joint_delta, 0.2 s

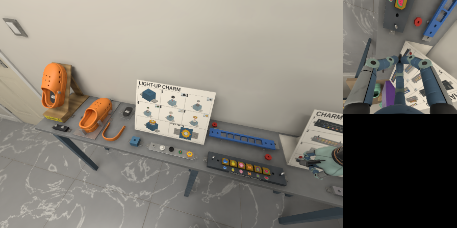R joints 31 15 122 10 19 -27, 398 -248 175, 27 -17 -95, 94 -19 30, 5, tips 0 -12 145, 9 5 145, -7 4 145. Torso joints 283. Base. Camera 47 231 730, 63 17 -76, 26 -97 0

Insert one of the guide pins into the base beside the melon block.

R452537496488529413495t500508496i491494495m509495495 B500500500
